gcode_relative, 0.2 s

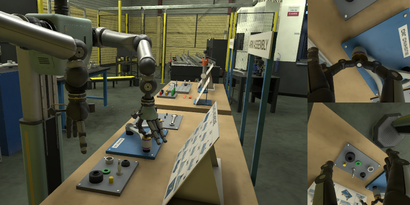R 375 -371 149, -1 0 -100, -71 71 1, 126, tips 0 -75 145, 23 74 147, 0 74 147, -23 74 147. L 532 -82 79, 0 -1 -100, -89 46 0, 14, tips 0 18 127, 23 -96 134, 0 -14 129, -23 -91 139. Base. Camera 857 -1073 499, -28 93 -24, 96 29 3

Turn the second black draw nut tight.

T2 G91 G1 X0.0 Y0.3 Z0.6 A0.2 B0.2 C-23.1 S0.0
T2 M100 (thumb) 0.0 -1.1 1.2
T2 M100 (index) 0.0 4.6 2.9
T2 M100 (middle) 0.0 0.2 0.7
T2 M100 (ring) 0.0 1.3 0.6
